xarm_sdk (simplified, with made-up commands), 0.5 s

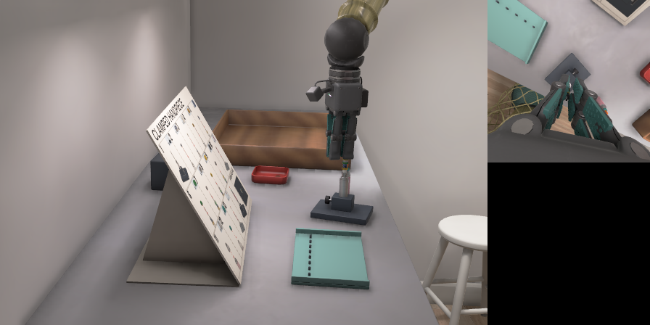R 602 -315 149, 0 0 -100, -4 -100 0, 10. Camera 1080 919 497, -21 -94 -28, -98 21 2
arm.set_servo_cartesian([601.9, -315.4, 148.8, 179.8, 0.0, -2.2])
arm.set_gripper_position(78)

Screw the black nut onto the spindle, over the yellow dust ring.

arm.set_servo_cartesian([594.2, -325.5, 149.4, 179.8, -0.5, -64.0])
arm.set_gripper_position(50)
